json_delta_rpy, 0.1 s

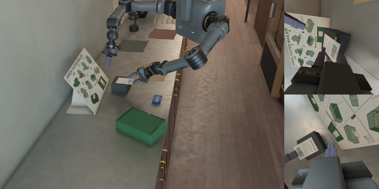R 598 -227 160, 37 18 -91, 43 -90 0, 0. L 507 -64 91, 60 -62 -50, -34 36 -87, 40. Base. Camera 1310 1402 1063, -43 -72 -55, -84 54 -4

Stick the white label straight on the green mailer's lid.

{"left": {"grip": 0.03}}
